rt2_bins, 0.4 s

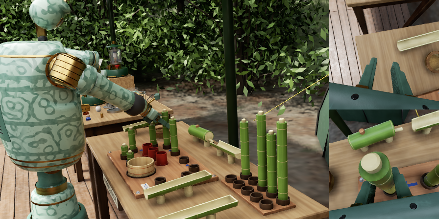R 591 26 135, 71 -17 -69, -24 -97 -1, 31. L 426 389 288, 30 37 -88, 79 -62 1, 28. Base. Camera -402 -1567 660, 51 83 -23, 84 -54 -8

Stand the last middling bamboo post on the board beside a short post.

0 128 128 118 128 128 128 255 128 128 128 128 128 128 190 128 128 128
